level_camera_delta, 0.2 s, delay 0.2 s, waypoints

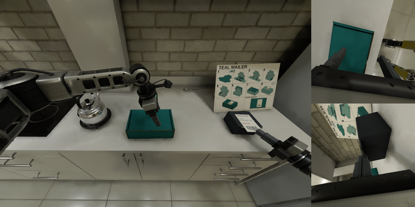R 494 429 281, -43 4 90, 2 100 -3, 0. L 10 352 321, 31 95 1, 2 0 -100, 88. Base. Head 0 41. Camera 1325, 0 66 75, 100 0 0

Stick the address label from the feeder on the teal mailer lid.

R498479484499500499499 L500501501500500500500 B500500500 E498500
